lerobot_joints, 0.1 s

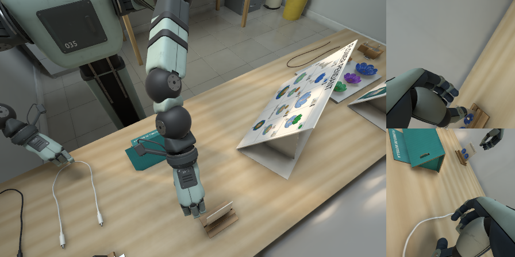R joints 132 18 -17 141 -36 29 -69, 367 -206 81, 1 0 -100, 85 53 1, 22, tips 13 16 91, 14 64 91, 6 36 62, -8 34 56. L joints 108 8 46 62 31 -2 -36, 696 73 153, 10 -2 -99, -97 22 -10, 19, tips 13 -23 105, 17 -55 105, 3 -55 105, -10 -56 102. Torso joints 741. Base. Camera 803 52 608, -52 24 -82, 47 88 -5
{"right_j1.pos": 132.1, "right_j2.pos": 18.3, "right_j3.pos": -16.5, "right_j4.pos": 140.8, "right_j5.pos": -35.9, "right_j6.pos": 29.3, "right_j7.pos": -69.3, "right_grip.pos": 27, "right_thumb_x.pos": 13.5, "right_thumb_y.pos": 15.5, "right_thumb_z.pos": 90.5, "right_index_x.pos": 13.7, "right_index_y.pos": 63.6, "right_index_z.pos": 91.3, "right_middle_x.pos": 5.7, "right_middle_y.pos": 36.2, "right_middle_z.pos": 61.9, "right_ring_x.pos": -8.4, "right_ring_y.pos": 34.0, "right_ring_z.pos": 55.7, "left_j1.pos": 108.3, "left_j2.pos": 7.9, "left_j3.pos": 45.7, "left_j4.pos": 62.3, "left_j5.pos": 30.6, "left_j6.pos": -1.5, "left_j7.pos": -36.5, "left_grip.pos": 24, "left_thumb_x.pos": 12.5, "left_thumb_y.pos": -23.3, "left_thumb_z.pos": 104.8, "left_index_x.pos": 17.5, "left_index_y.pos": -55.1, "left_index_z.pos": 105.2, "left_middle_x.pos": 3.0, "left_middle_y.pos": -55.4, "left_middle_z.pos": 105.3, "left_ring_x.pos": -10.4, "left_ring_y.pos": -55.9, "left_ring_z.pos": 102.1, "t1.pos": 741.0, "forward.pos": 0.0, "left.pos": 0.0, "turn_left.pos": 0.0}

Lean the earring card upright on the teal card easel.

{"right_j1.pos": 131.9, "right_j2.pos": 16.8, "right_j3.pos": -15.5, "right_j4.pos": 140.5, "right_j5.pos": -35.1, "right_j6.pos": 29.8, "right_j7.pos": -67.2, "right_grip.pos": 27, "right_thumb_x.pos": 13.4, "right_thumb_y.pos": 15.3, "right_thumb_z.pos": 90.5, "right_index_x.pos": 13.7, "right_index_y.pos": 63.6, "right_index_z.pos": 91.3, "right_middle_x.pos": 5.7, "right_middle_y.pos": 36.2, "right_middle_z.pos": 62.0, "right_ring_x.pos": -8.4, "right_ring_y.pos": 34.2, "right_ring_z.pos": 55.3, "left_j1.pos": 107.7, "left_j2.pos": 8.3, "left_j3.pos": 45.5, "left_j4.pos": 61.4, "left_j5.pos": 29.9, "left_j6.pos": -2.2, "left_j7.pos": -37.0, "left_grip.pos": 24, "left_thumb_x.pos": 12.7, "left_thumb_y.pos": -23.1, "left_thumb_z.pos": 104.8, "left_index_x.pos": 17.1, "left_index_y.pos": -55.4, "left_index_z.pos": 105.1, "left_middle_x.pos": 3.0, "left_middle_y.pos": -55.3, "left_middle_z.pos": 105.4, "left_ring_x.pos": -10.4, "left_ring_y.pos": -55.8, "left_ring_z.pos": 102.1, "t1.pos": 741.1, "forward.pos": 14.1, "left.pos": 20.4, "turn_left.pos": 0.0}
